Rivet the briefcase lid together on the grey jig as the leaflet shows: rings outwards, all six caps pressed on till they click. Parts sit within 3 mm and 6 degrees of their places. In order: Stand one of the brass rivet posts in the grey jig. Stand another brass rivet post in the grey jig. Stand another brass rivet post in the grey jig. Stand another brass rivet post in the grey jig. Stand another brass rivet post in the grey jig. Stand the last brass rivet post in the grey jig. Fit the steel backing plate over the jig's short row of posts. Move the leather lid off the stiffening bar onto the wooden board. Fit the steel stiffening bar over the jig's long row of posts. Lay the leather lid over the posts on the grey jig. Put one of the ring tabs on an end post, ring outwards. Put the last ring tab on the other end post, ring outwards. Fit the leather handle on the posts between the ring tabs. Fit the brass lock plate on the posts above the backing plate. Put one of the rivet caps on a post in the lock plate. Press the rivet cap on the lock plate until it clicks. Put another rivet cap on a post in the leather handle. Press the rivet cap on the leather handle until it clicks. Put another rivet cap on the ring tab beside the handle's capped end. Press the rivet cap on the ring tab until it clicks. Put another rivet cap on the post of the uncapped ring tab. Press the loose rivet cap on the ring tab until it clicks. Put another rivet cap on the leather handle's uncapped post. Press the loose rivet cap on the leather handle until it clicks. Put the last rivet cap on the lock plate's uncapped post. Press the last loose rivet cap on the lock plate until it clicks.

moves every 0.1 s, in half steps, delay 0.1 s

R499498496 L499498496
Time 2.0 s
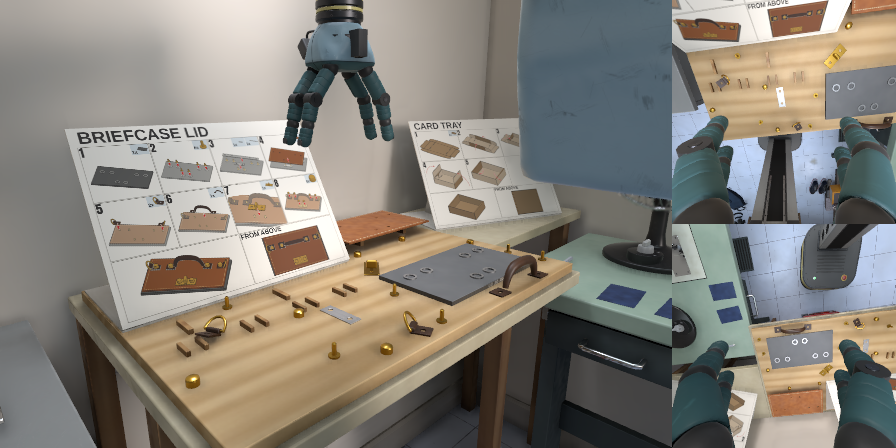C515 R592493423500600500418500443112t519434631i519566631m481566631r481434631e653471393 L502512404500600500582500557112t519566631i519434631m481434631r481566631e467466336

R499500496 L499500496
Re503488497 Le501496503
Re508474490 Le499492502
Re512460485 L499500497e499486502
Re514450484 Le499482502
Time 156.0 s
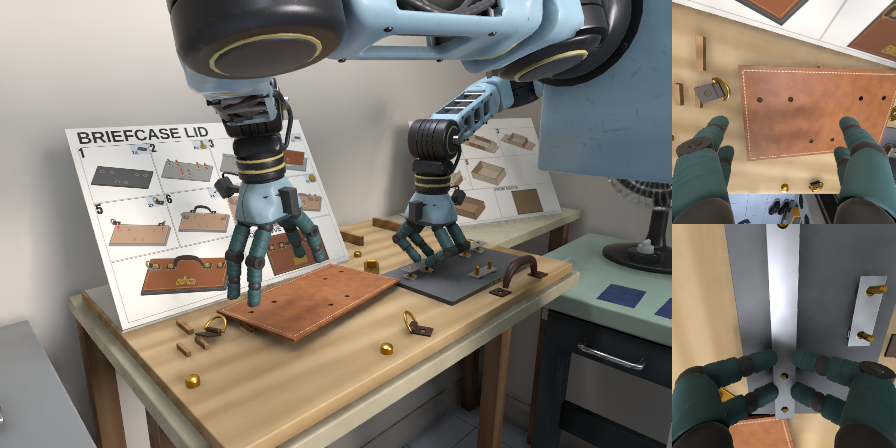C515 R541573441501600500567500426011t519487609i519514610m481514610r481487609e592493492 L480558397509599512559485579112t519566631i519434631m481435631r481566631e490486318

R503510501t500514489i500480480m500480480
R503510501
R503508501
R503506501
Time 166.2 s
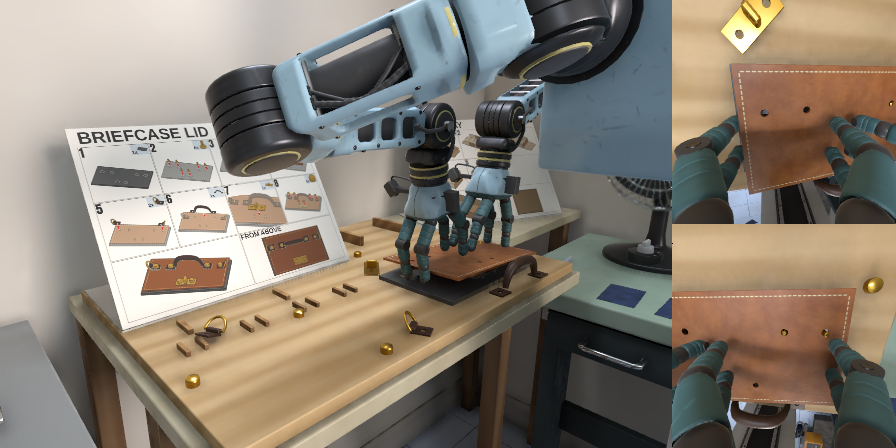C515 R568565455490599491573514566107t519434631i519558634m481557634r481434631e630487506 L541566430512599511573483566089t519555631i519450632m481451632r481555631e482507369

Ri500507498m500510497 L504494502i500504500m500503500
R503496501m500508497 Li500503500m500502500
Ri500502499m500502499 Li500501500m500501500
Li500501500m500499500
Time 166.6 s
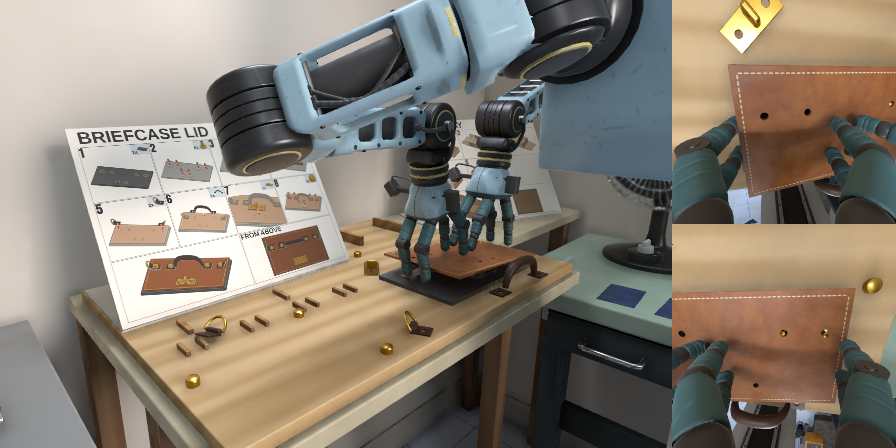C515 R568565455489599491574514566112t519434631i519566631m481568631r481434631e631487506 L541565430512599511573484566089t519555631i519450632m481450632r481555631e482507369

Li500500501m500499500
L504500502502500499500i500499500m500498500
R503500501m500499500 L506500505i500499500
R503502501 L506502505502500499500m500498500
Li500501500
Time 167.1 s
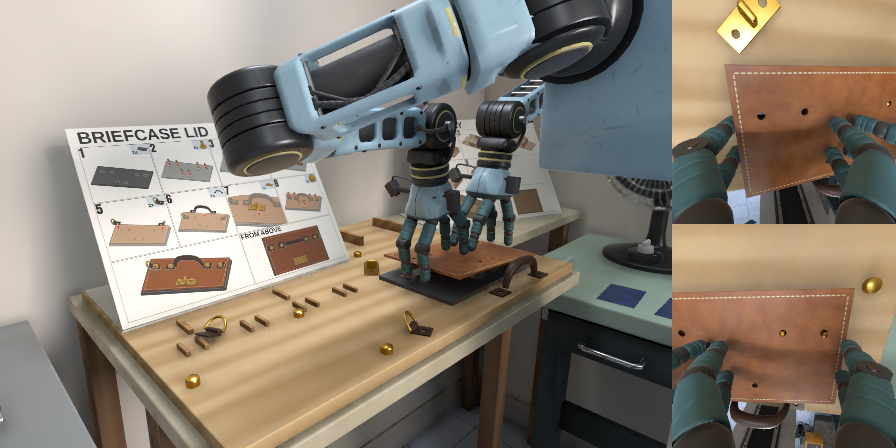C515 R569565455489599491574514566112t519434631i519566631m481566631r481434631e631487506 L541565431513599511573483566093t519555631i519446631m481447632r481555631e482507369

R501500502498500501500 L502500503i500501501
R500500500 Li500502501m500501500
R501500497500502500500 L499498503502502499500
hold
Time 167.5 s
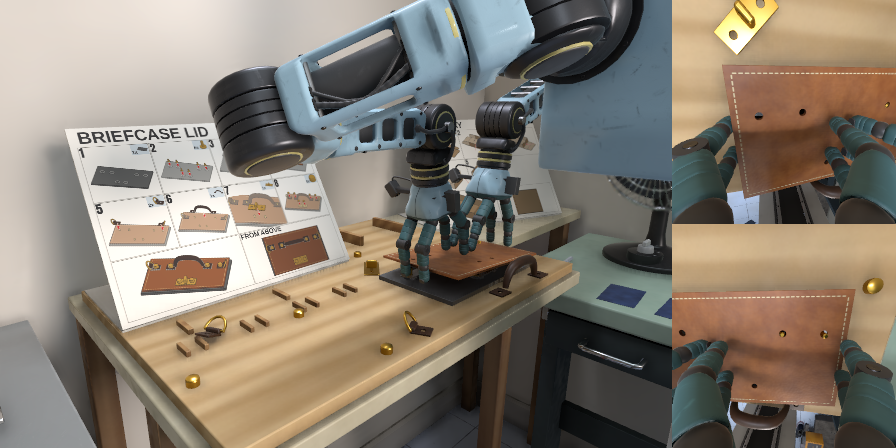C515 R568565456489599490574515566112t519434631i519566631m481566631r481434631e631487506 L542566431513598512573482566095t519555631i519444631m481444631r481555631e482507370

L499498498m500502500
R501498497 L501500497501500502500
R501498497500498500500 L502500496m500502500
L505500497500498500500i500503500m500502500
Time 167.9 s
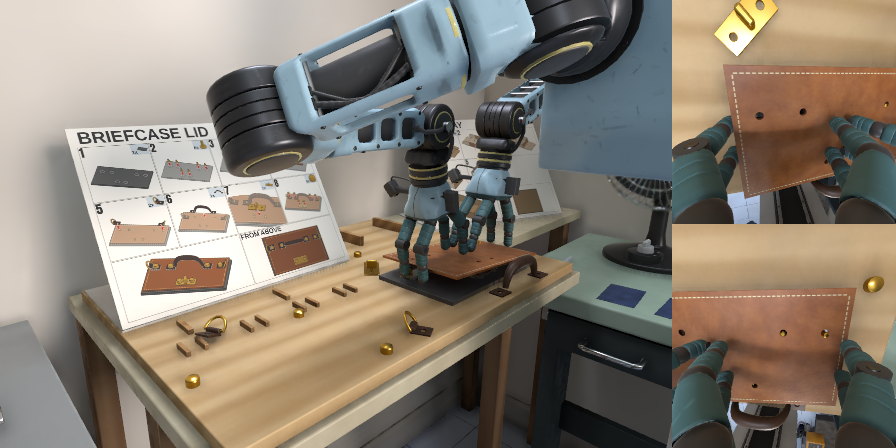C515 R568565455489599490574514566112t519434631i519566631m481566631r481434631e631487506 L541566431513598512573482566095t519555631i519445631m481445631r481555631e482507369

R503500498 Li500503500
L504498499500500500500
R506500498500502500500 Li500503500
hold
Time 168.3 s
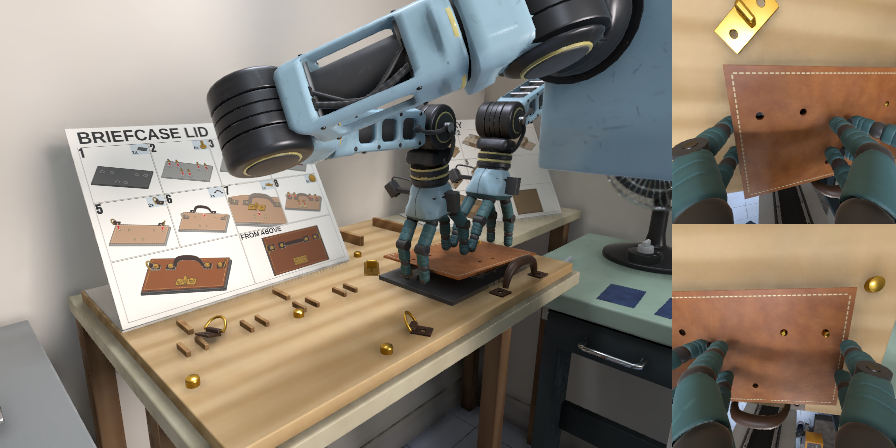C515 R569565455489599490574514566112t519434631i519566631m481566631r481434631e631487506 L542566431513598513573482566094t519555631i519445631m481445631r481555631e482507369

L504500502500502500500
R501500502 L501500502
L501500502500500500500
hold
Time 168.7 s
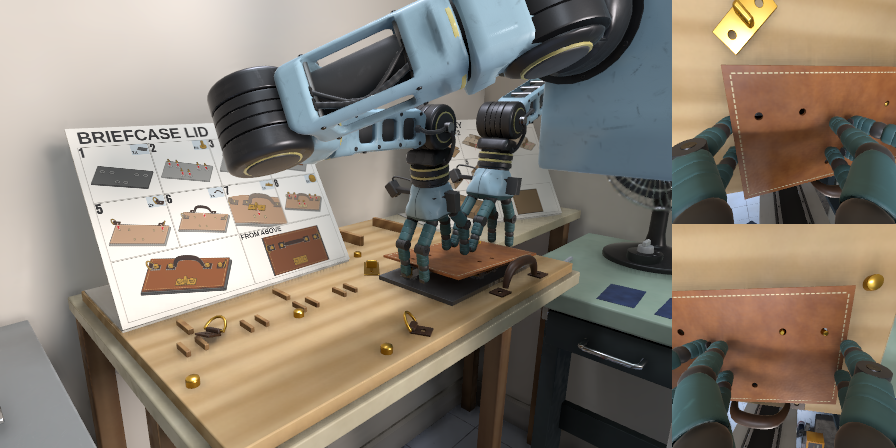C515 R569566455489599490574514566112t519434631i519566631m481566631r481434631e631487506 L542566431513598512573482565094t519555631i519445631m481445631r481555631e482508369

hold
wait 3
R499500498
Lm500502501
Li500504501
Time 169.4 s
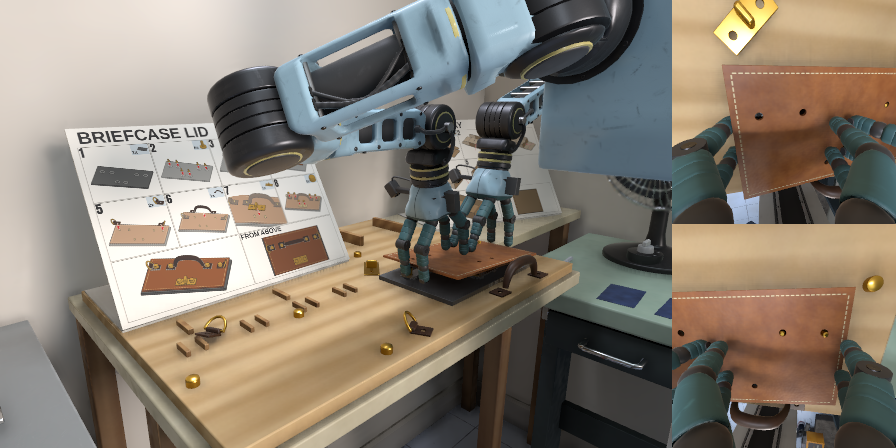C515 R568566455489599490574514566112t519434631i519566631m481566631r481434631e631487506 L541566431513598512573482566094t519555631i519445631m481445631r481555631e482508369

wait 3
R502500499 L502500499
R502502499 L502502499m500503500
R502506499 L503504501i500504501
R502508499 L503506501
R502510499 L503508501
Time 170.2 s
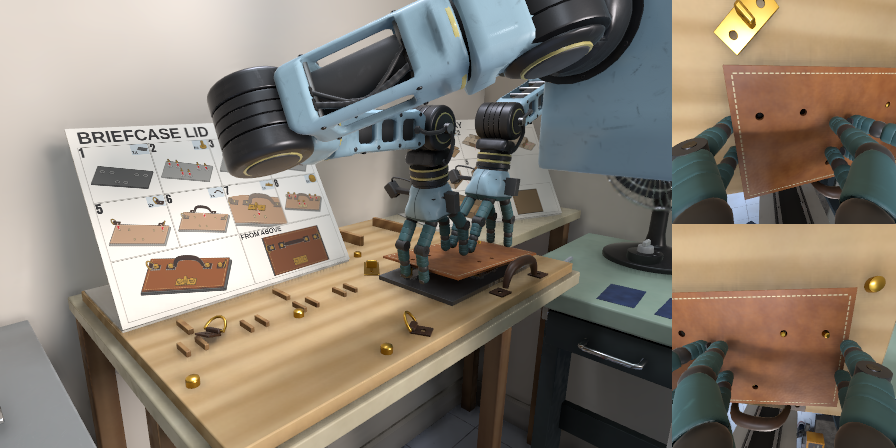C515 R568566455490599490574514566112t519434631i519567631m481566631r481434631e630487506 L541566431513598512573482566094t519555631i519445631m481445631r481555631e482508369

R502510499 L503510501
R503512501i500499501 L503510501i500503501
R503498501m500500501 L503496501i500502501m500501501
hold
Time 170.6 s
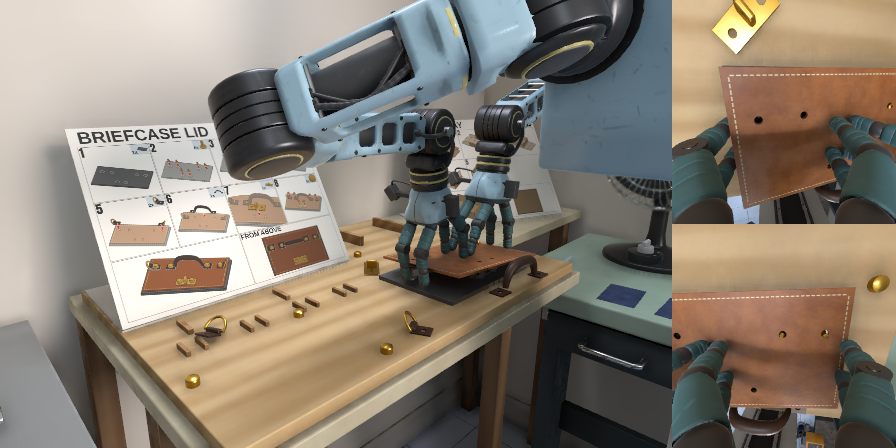C515 R568567455490599491574514566112t519434631i519566631m481566631r481434631e630488506 L541567431513598512573482566094t519555631i519445631m481446631r481555631e482508369

hold
L503498501
Lm500501500
hold
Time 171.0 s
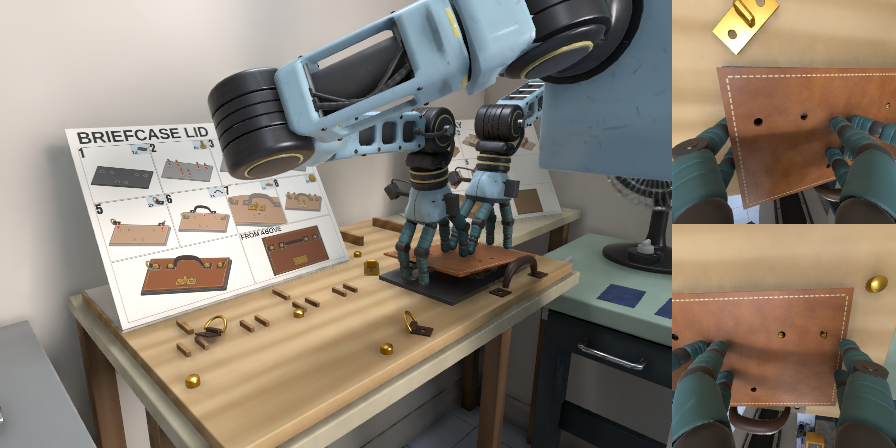C515 R568567455490599490574514566112t519434631i519566632m481566632r481434631e630488506 L541567431513598512573482566094t519555631i519445631m481445631r481555631e482508369

hold
R503502501499498503500i500500499m500500499 L504500499498500501500
R506502501499496503500 L506502498
R504502502 L504502499
L500500500498500501500
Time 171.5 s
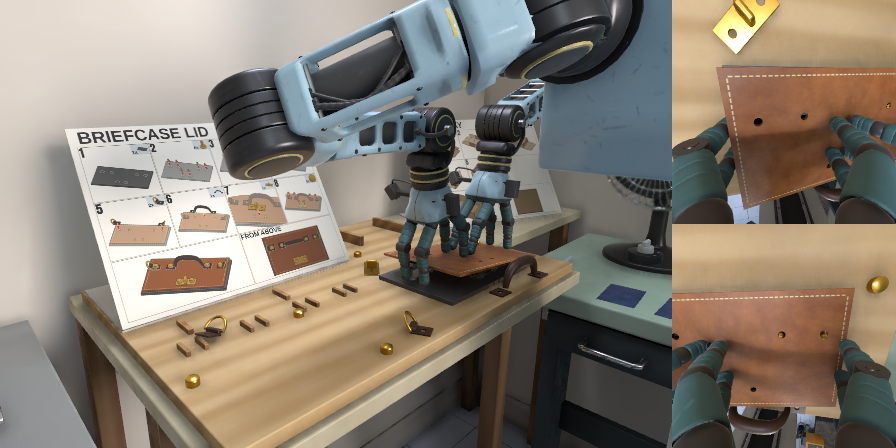C515 R568567455489599490573515566112t519434631i519566631m481566631r481434631e631488506 L542567431513598512573482566094t519555631i519445631m481445631r481555631e482508369

R500500500500500500500i500501500m500501500 L498500501i500504500
R499500498500502500500 L497500502498504501500
R498500497m500501500 L497500499
R499500496 L498500497500502500500
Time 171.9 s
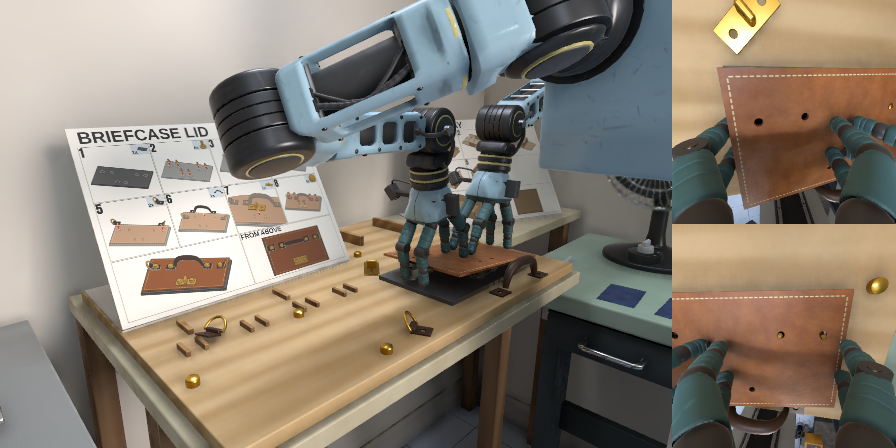C515 R568567455489599490573515567112t519434631i519566631m481566631r481434631e631488506 L541567431513599511573483566094t519555631i519446631m481445631r481555631e482508369

R499500496 L501500494500498500500
R501500497500498500500 L503500493500496500500t500499500i500502501m500499500r500499501
R502500496 L505500494m500499500
R505500497 Li500501501
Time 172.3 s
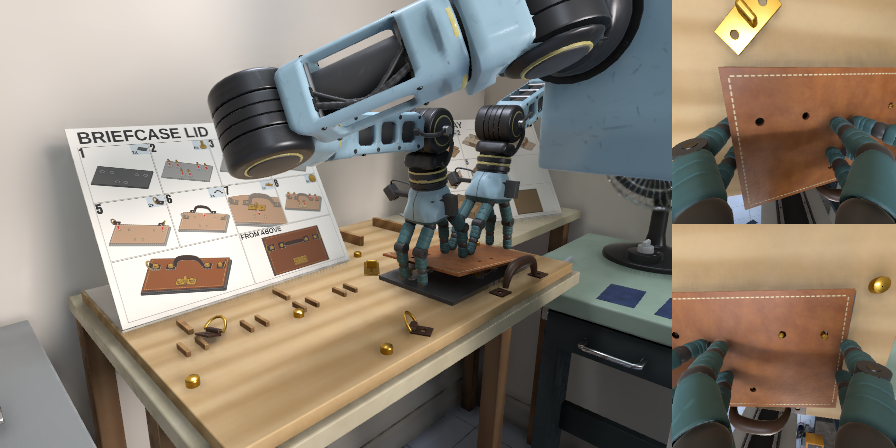C515 R568567455489599490573515566112t519434631i519566631m481567631r481434631e630488506 L541567431513599511573483566093t519555631i519447631m481446631r481556631e482508369

L506500498500502500500
R508500497498502501500 L504500499501504502500i500501500
R506500498m500499501 L504500502i500501500r500498500
R506500501 L504498502i500501500
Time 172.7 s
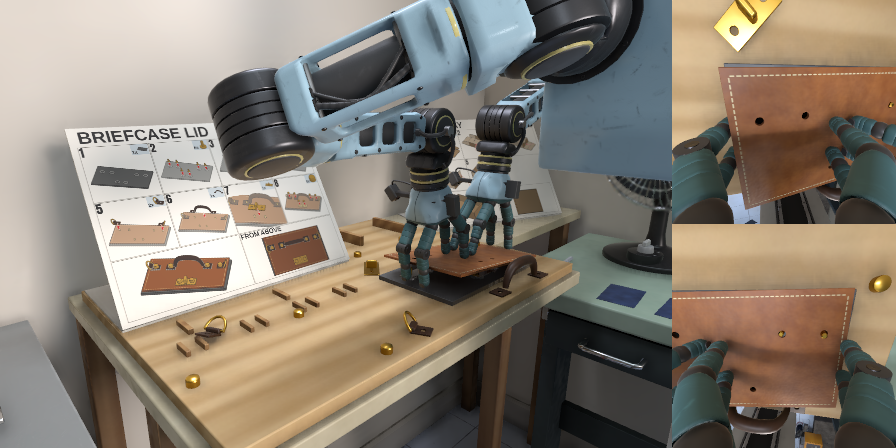C515 R569567455489599490573515566112t519434631i519566631m481567631r481434631e631488506 L541567431513598512574483565093t519555631i519446632m481445631r481556631e482508369

R501500502 Li500501500
R498500501m500499500 L500500500
Rm500499500 L500500500500498500500
hold
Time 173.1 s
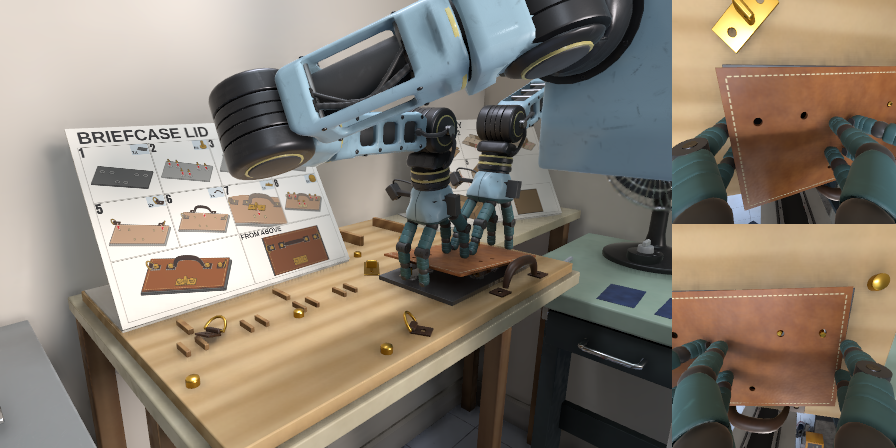C515 R569567455489599490573515566112t519434631i519566631m481566631r481434631e631488506 L542567431513599512574483565094t519555631i519444631m481445631r481555631e482508369

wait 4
L499500498
Rm500498500
Li500502500
Li500502500
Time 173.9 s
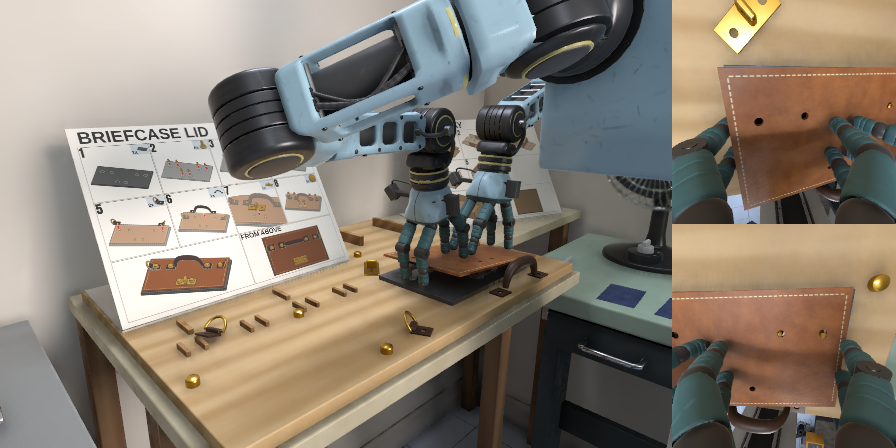C515 R569567455489599490574515566112t519434631i519566631m481566631r481434631e631488506 L541567431513598512573483566094t519555631i519445631m481445631r481555631e482508369

Lr500500501
Rm500499501
L502502499
R502502499 Lr500499500
R502504499 L502504499
R502506499 L502506499
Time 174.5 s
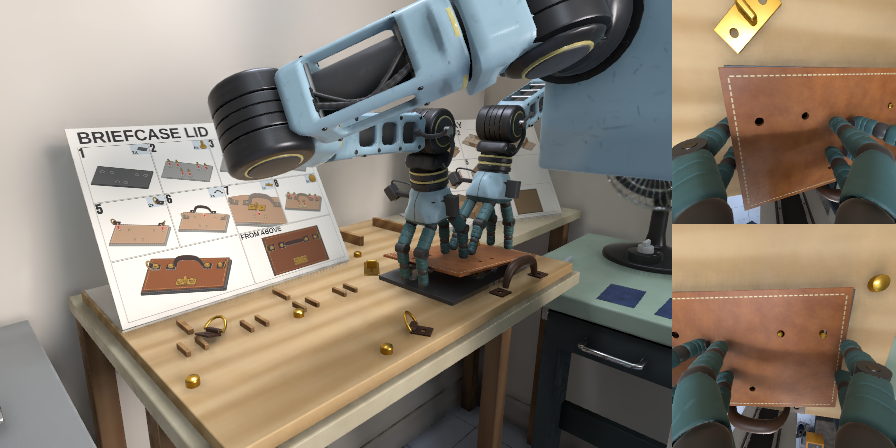C515 R569567455489599490574515566112t519434631i519567631m481566631r481434631e631488506 L541567431513598512573482566093t519555631i519446631m481445631r481555631e482508369

R500508500 L502508499
R502500499 L502498499
R502498499 Li500500501r500498500
Ri500499501m500498501
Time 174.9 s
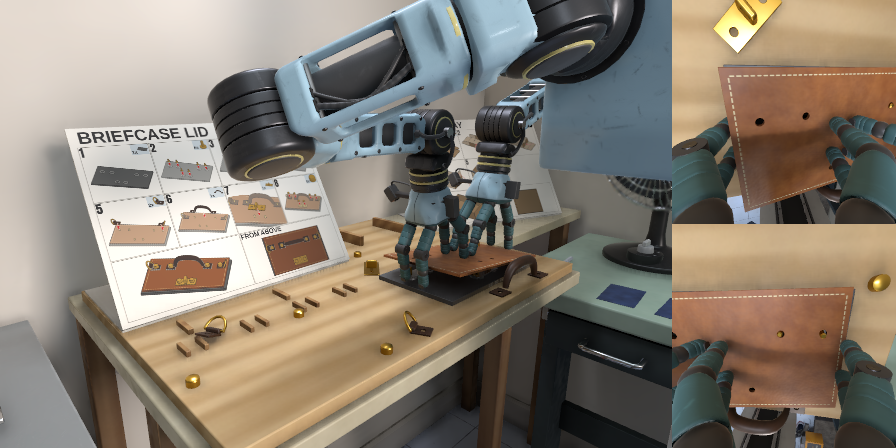C515 R569567455490599490574514566112t519434631i519567631m481566631r481434631e631488506 L541567431513598512573482566093t519555631i519446631m481445631r481556631e482508368

Ri500499500
L502500499r500498500
Li500501500
hold
R499500498 L499500498
R497500499501500502500
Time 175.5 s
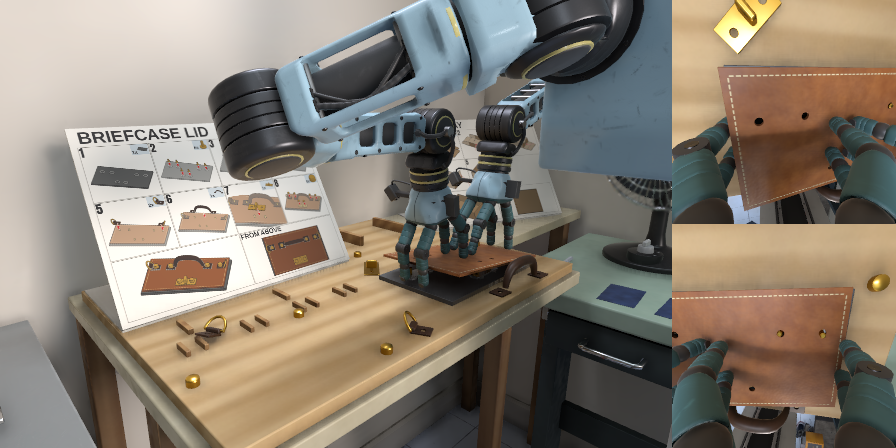C515 R569567455489599490574515566112t519434631i519566631m481566631r481434631e631488506 L541567431513598512573483566094t519555631i519445631m481445631r481555631e482508369

L499500498
L498500497r500498501
R499502498 L496502498
hold
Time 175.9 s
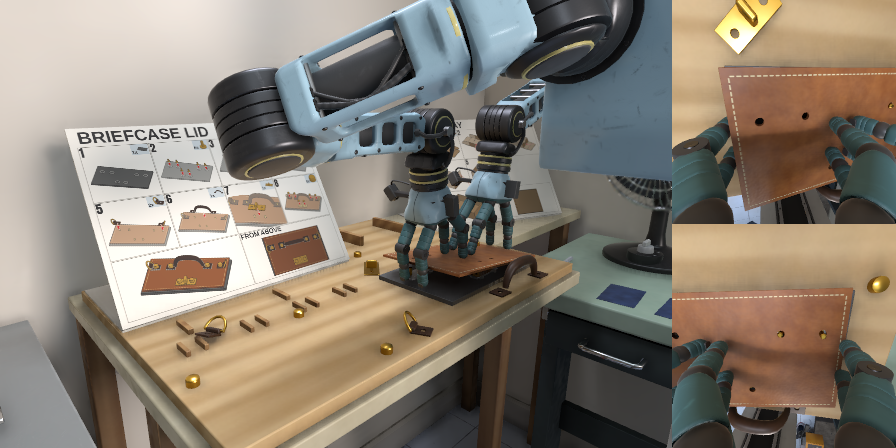C515 R568567455489599490574515566112t519434631i519566631m481566631r481434631e631488506 L541567431513598512573483566094t519555631i519445631m481445631r481555631e482508368

R499500498 L498504497
Li500500499
L498504497
L498504497i500499500
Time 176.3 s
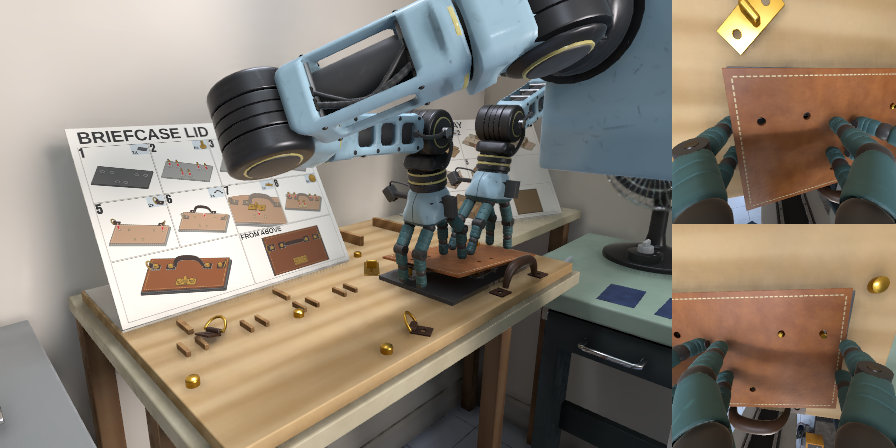C515 R568567455489599490574515566112t519434631i519566631m481566631r481434631e630488506 L540568430513598512573482566093t519555631i519446631m481445631r481556631e482508368

L498504497r500496501
hold
R502500499500500500500 L502500499500500500500r500495501
R499500498 Lr500494501
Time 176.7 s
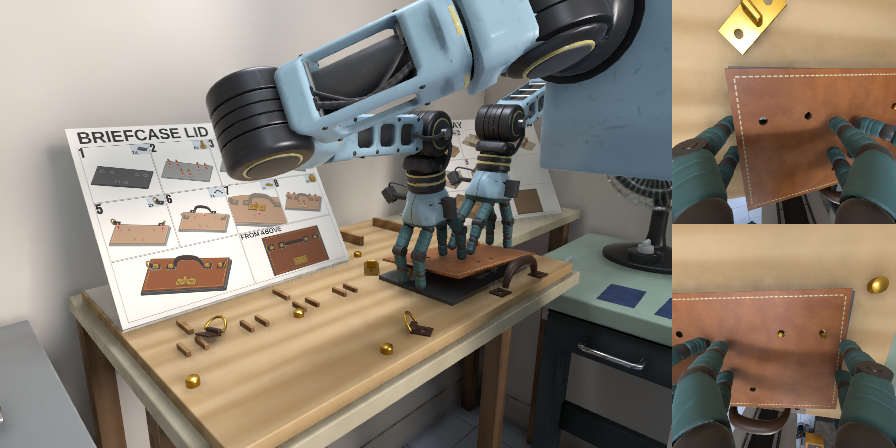C515 R568567455489599491574514566112t519434631i519566631m481566631r481434631e630488506 L540568430513598512573482566094t519555631i519445631m481445631r481557631e482508367

R499500498
Lr500494501
hold
hold
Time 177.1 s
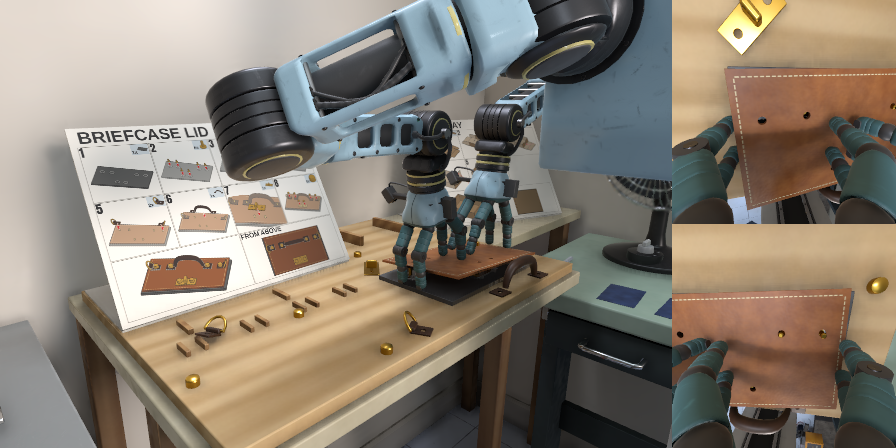C515 R568567455490599491574514566112t519434631i519566631m481566631r481434631e630488506 L540568430513598512573482566094t519555631i519444631m481445631r481555631e482508367

hold
R501502497499498503500 L500500500498502501500
hold
Rm500497501
R501500497498500501500 L497502499r500496501
hold
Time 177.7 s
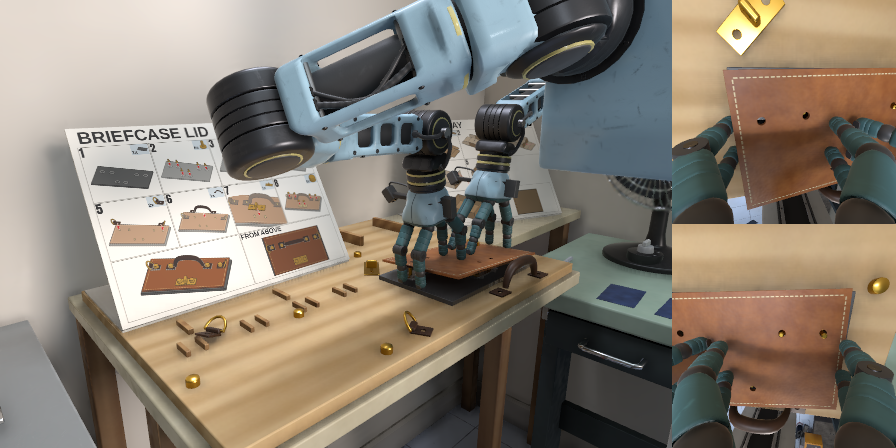C515 R568567455489599491573514567112t519434631i519566631m481567631r481434631e630488506 L540568431513598511574483565094t519555631i519444631m481445631r481555631e482508368

R502500496
R502502496m500499500 L500500500r500499501
R502500496m500501499 L500498500r500502500
Rm500502499 Lr500503499
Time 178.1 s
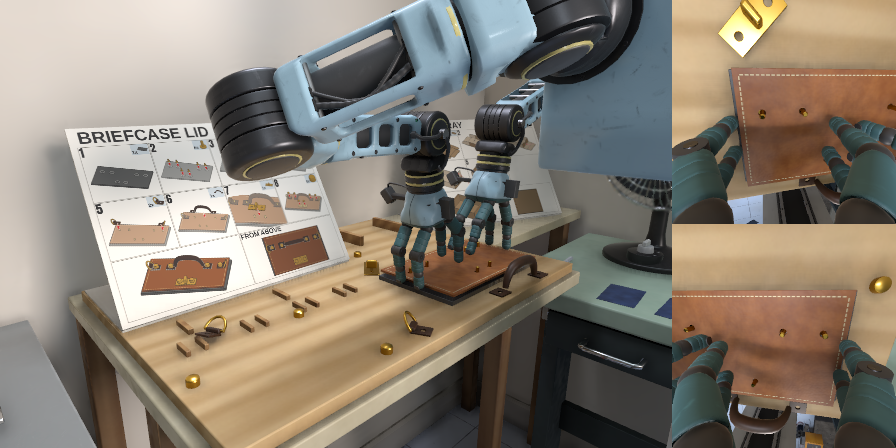C515 R568567455489599490573515567112t519434631i519566631m481564632r481434631e630488506 L540568431513599511574483565094t519555631i519444631m481445631r481552632e482508368

Lr500503499
Rm500501500
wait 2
R504494499 L498494497
R507486503 L497486495
R508474504 L494474492
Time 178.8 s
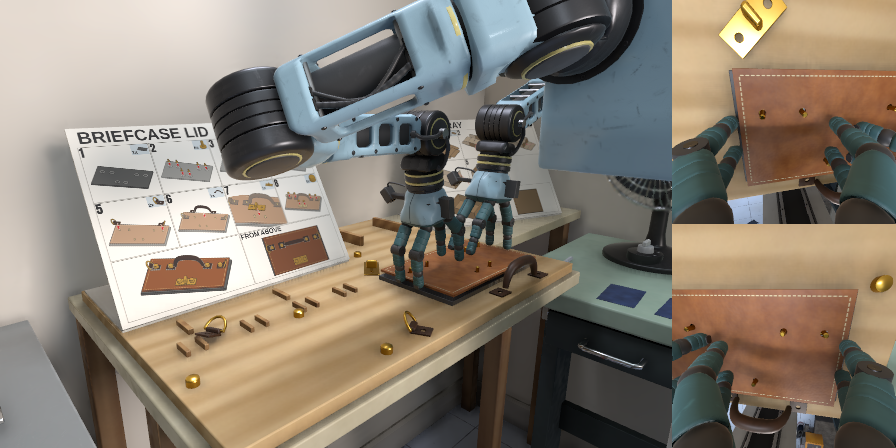C515 R568566455489599490573515567112t519434631i519566631m481566631r481434631e631488506 L539568431513599511574483565094t519555631i519444631m481445631r481555631e482507367

R511462505 L493464490
R510454508 L490454490
R510454508 L492454491
R508468504 L495466493
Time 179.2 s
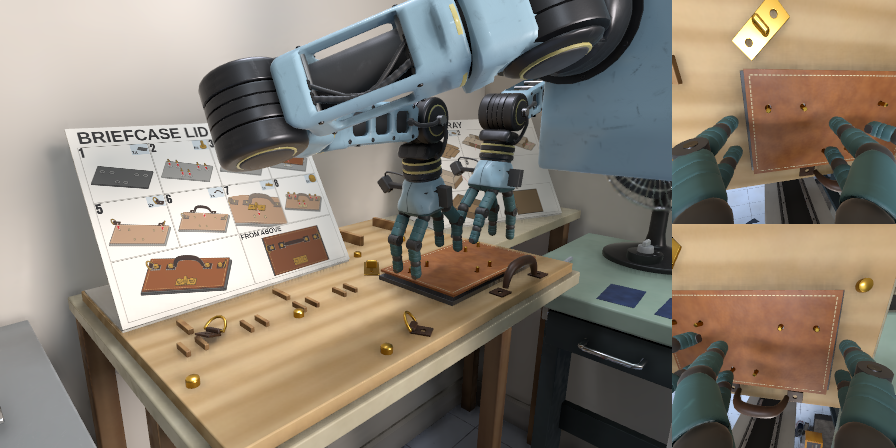C515 R570561456489599490573515567112t519434631i519566631m481566631r481434631e634485506 L538562429513599511574483565094t519555631i519444631m481445631r481555631e481505366

hold
R502494499
hold
hold
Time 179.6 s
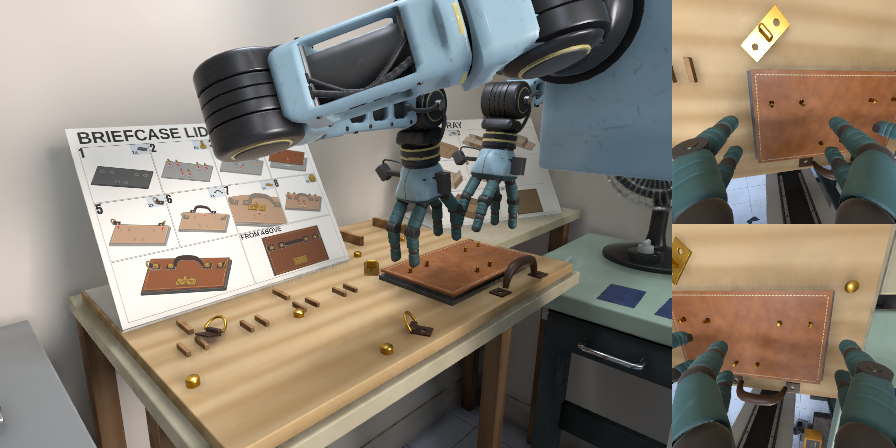C515 R570557456489599490573515567112t519434631i519566631m481566631r481434631e636484506 L537558429513599511574483565094t519555631i519444631m481445631r481555631e480503365

R505492507502500499500 L493500493500486500500t500494500i500505500m500505500r500494500
R506484520 L481502486499468498500t500488498i500511500m500511500r500488498
R510470539505500497500 L460504477499446498500t500488496i500511499m500511499r500488497
R515454560505500494500 L440506466498430497500t500487488i500511494m500511493r500488489
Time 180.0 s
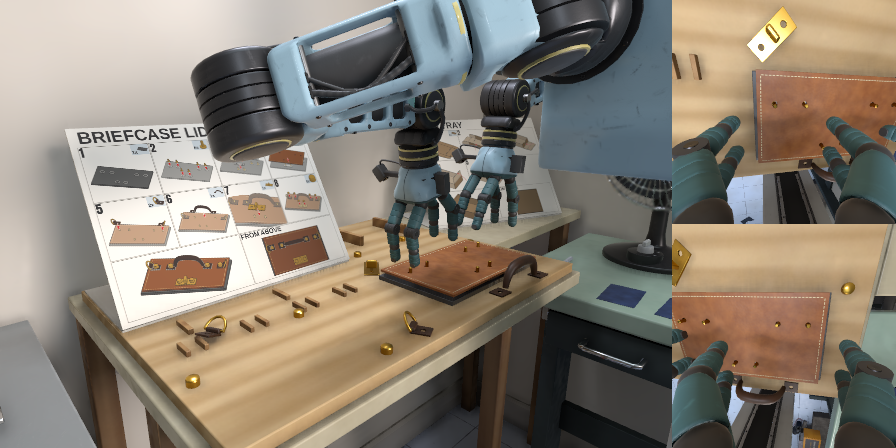C515 R571555459489599491573514567112t519434631i519566631m481566631r481434631e638482506 L535558428512598512566483573080t519546630i519450631m481451631r481548631e480503360

R520436586507500493500 L413508451497422495500t500484483i500512487m500513486r500483483
R525422607507500493500 L391512442497418495500t500486485i500516483m500516483r500485484
R529412619507500493500 L380514435495416496500t500490489i500514485m500513485r500488488
R531410622506500491500 L376514433493416497500t500492494i500510489m500510489r500492492
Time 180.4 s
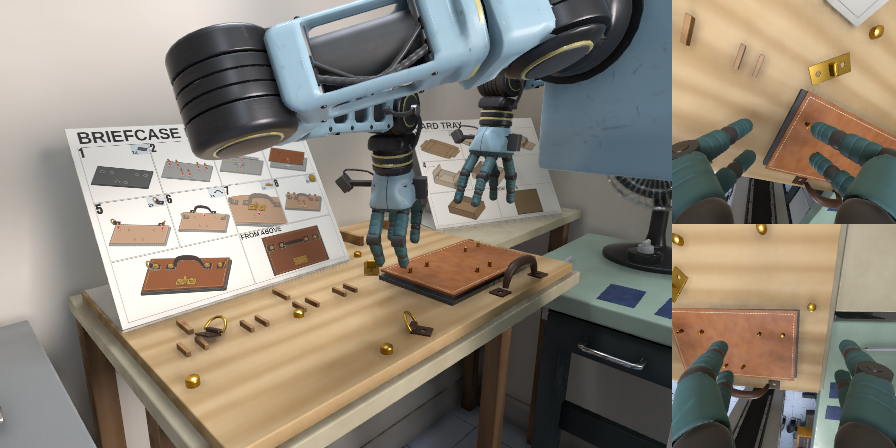C515 R574544474493600494574509567112t519434631i519566631m481566631r481434631e651478504 L519560420509598516525483595046t519528613i519467619m481467618r481530615e481498340

R529418612506500491500 L376514433493416497500t500493497i500508493m500508493r500492495
R526428597506500491500e526476489 L374514434493418497500t500497499i500508496m500508497r500496498
R518446575507500493500e513480494 L374514434491418497500t500497500i500502498m500503499
R514460551 L373512432491418497500i500502499m500504500r500497500
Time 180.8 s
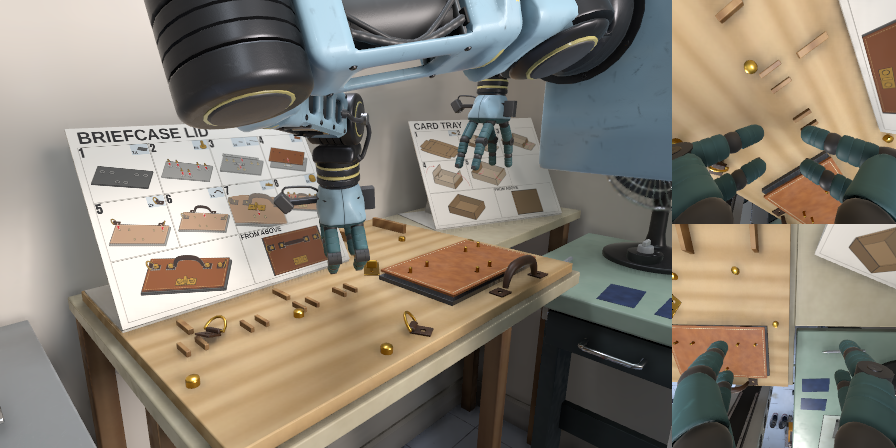C515 R579530493497600497574504567112t519434631i519566631m481566631r481434631e657474501 L497563408504599515475486596029t519522609i519477610m481477610r481522609e486491325

R508478529 L373512432489416498500t500498499i500502499m500502499r500497499
L376512433490416500500t500497498i500506497m500505497r500495497
L385512439489416498500t500500499i500502500m500501500r500499500
R502498499502500499500 L396510445489420498500t500501500
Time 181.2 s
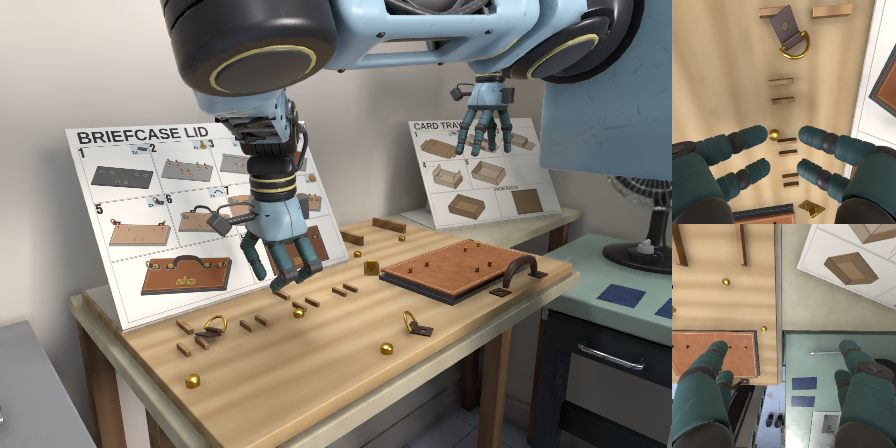C515 R580527498498600498574502567112t519434631i519566631m481566631r481434631e657474501 L475565397500600510431493572023t519519608i519480608m481481608r481519608e489487320

R502500499 L416508456490432500500t500501501i500499501m500499501
L438508467491448501500
L465520481494468502500
L484530491
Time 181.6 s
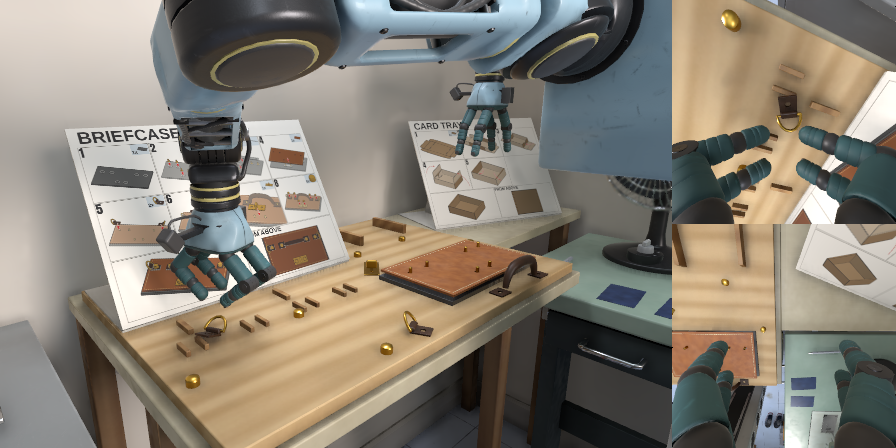C515 R580527498499600499574501568112t519434631i519566631m481566631r481434631e657474501 L461567389498600504409497541024t519520609i519480609m481480609r481520609e489487320

L498534497
L502528499
L504518499
hold
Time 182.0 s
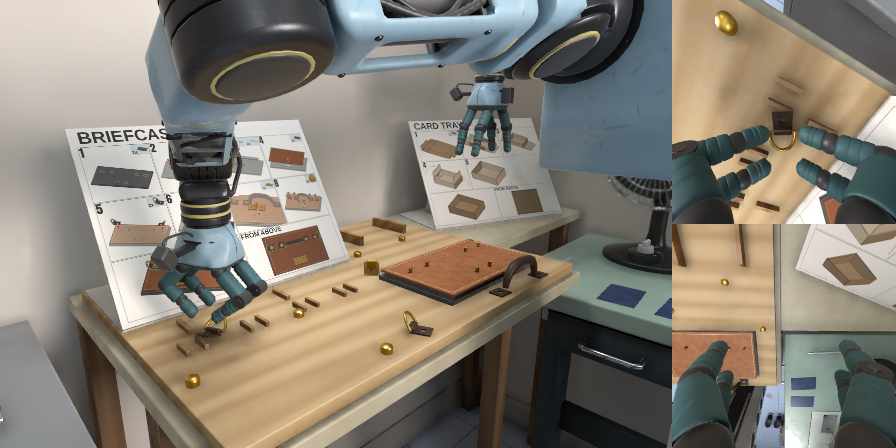C515 R580527498499600499574501568112t519434631i519566631m481566631r481434631e657474501 L459572389498600503407497537024t519520609i519480609m481480609r481520609e488489322

hold
hold
L500508500499498496500
L500516500500498493500
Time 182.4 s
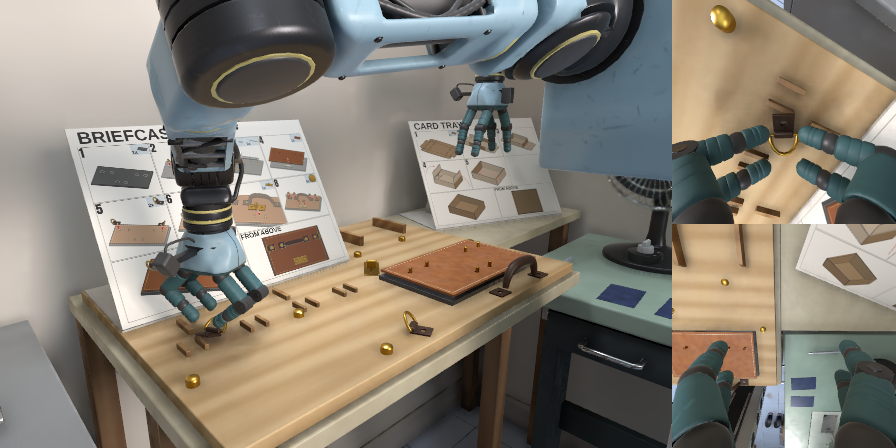C515 R580527498499600499574501567112t519434631i519566631m481566631r481434631e657474501 L460573389498600503407498537024t519520609i519480609m481480609r481520609e488489322

L500520500500498493500
L502518499
L502512499
L503508498
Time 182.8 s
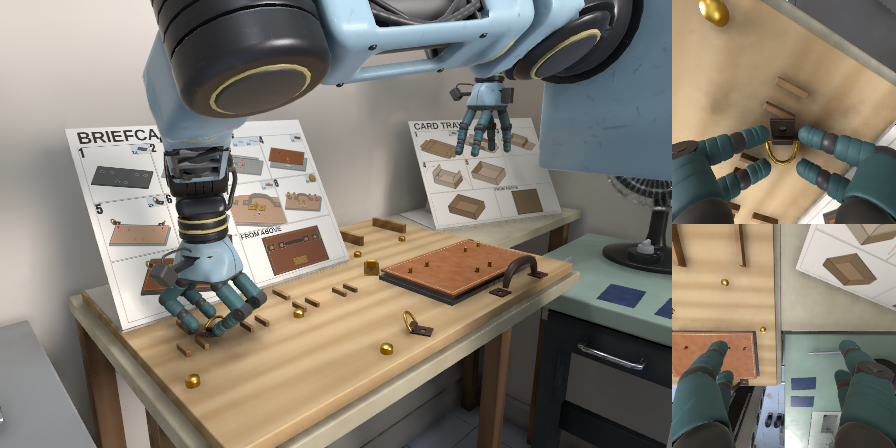C515 R580527498499600499574501568112t519434631i519566631m481566631r481434631e657474501 L459577389502600502407501536024t519520609i519480609m481480609r481520609e487491323

L502504499500500500500
hold
hold
hold
Lt500495500i500505500m500505500r500495500
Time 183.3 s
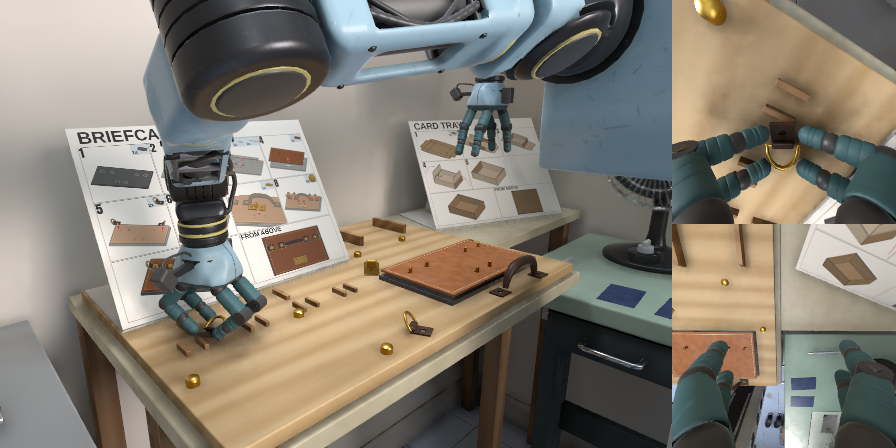C515 R580527498499600499574501567112t519434631i519566631m481566631r481434631e657474501 L459577389502600502407501536024t519520609i519480609m481480609r481520609e487491324

hold
Lt500495500i500505500m500505500r500495500
Lt500501500i500499500m500505500r500495500
Lt500501500i500499500m500505500r500495500
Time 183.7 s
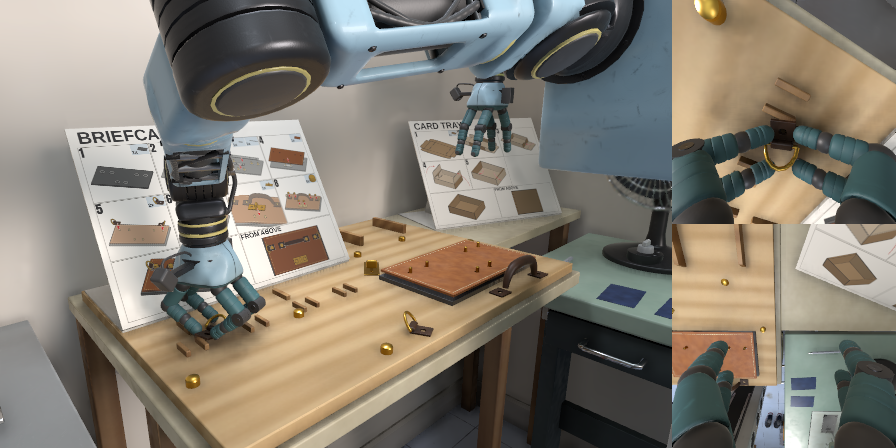C515 R580527498499600499574501567112t519434631i519566631m481566631r481434631e657474501 L459577389502600502407501536015t519515609i519484609m481485609r481515609e487491324

Lm500505500r500495500
R502498499 Lm500505500r500495500
Lm500505500r500495500
Lm500505500r500495500
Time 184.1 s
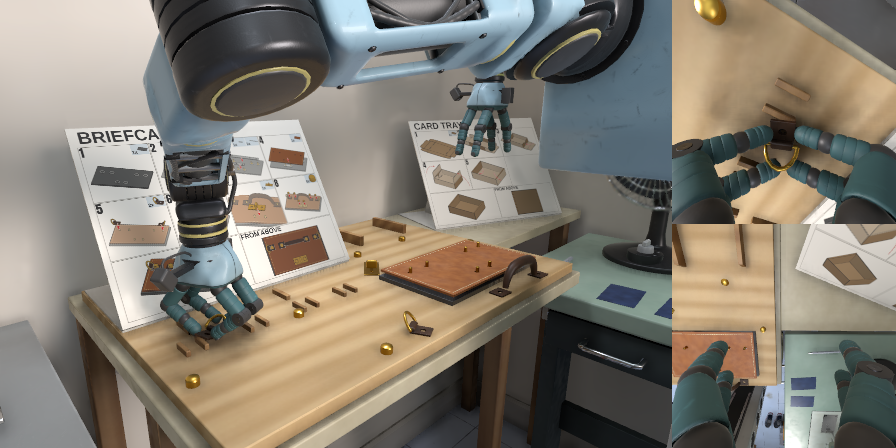C515 R580527498499600499574501567112t519434631i519566631m481566631r481434631e657474501 L459577389502600502407501536018t519517609i519483609m481491609r481509609e487491324

Li500501500m500501500r500499500
Lt500496498i500505497m500503497r500497497
Lm500503497r500497497
hold
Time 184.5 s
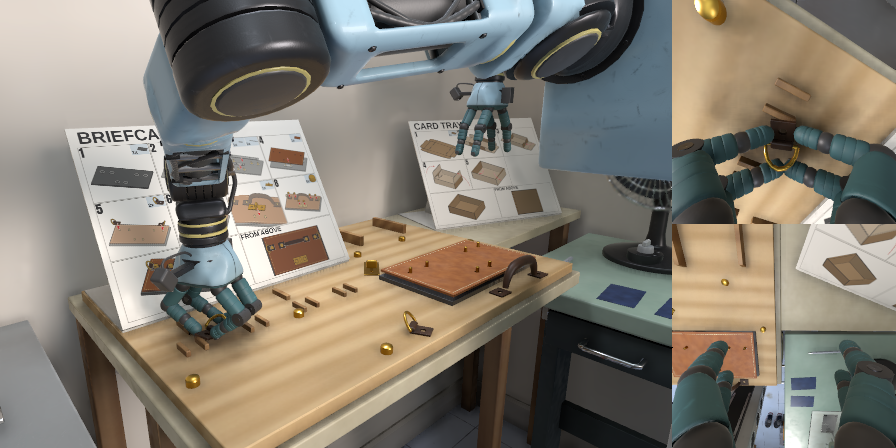C515 R580527498499600499574501567112t519434631i519566631m481566631r481434631e657474501 L459577389502600502407501536014t519515608i519485608m481493608r481507608e487491324

Li500504498m500503498r500497498
Lt500498499i500505498m500504498r500496498
Lt500497499m500504497r500496497
Li500506497m500505497r500495497
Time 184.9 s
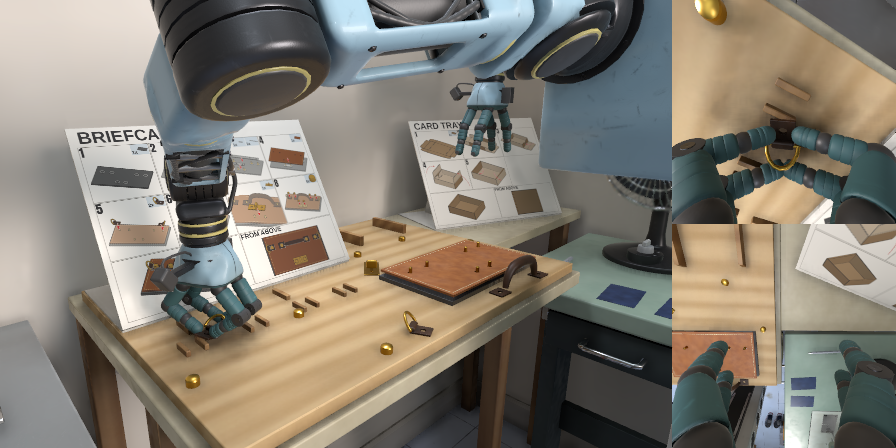C515 R580527498499600499574501567112t519434631i519566631m481566631r481434631e657474501 L459577389502600502407501536013t519514608i519485608m481494608r481506608e487491324

hold
L502500499t500499500i500505497m500504498r500496498
Lt500498500
Li500506497m500505497r500495497
